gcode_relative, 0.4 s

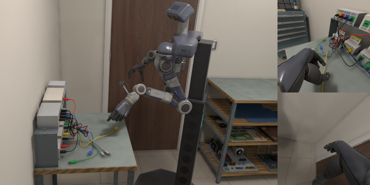R 390 -280 133, 0 0 -100, 100 0 0, 96, tips 15 -12 123, 21 106 124, 4 106 125, -13 107 122, -28 104 102. L 319 418 112, 63 11 -77, 18 -98 1, 12, tips 15 -28 124, 15 -66 126, 7 -44 74, -10 -40 67, -21 -39 60. Base. Camera -224 1760 834, 26 -90 -36, -95 -30 8

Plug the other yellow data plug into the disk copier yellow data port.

T1 G91 G1 X-0.3 Y0.2 Z0.2
T2 G91 G1 X-0.2 Y-9.2 Z-5.4 A0.2 B0.1 C-16.3 S12.3
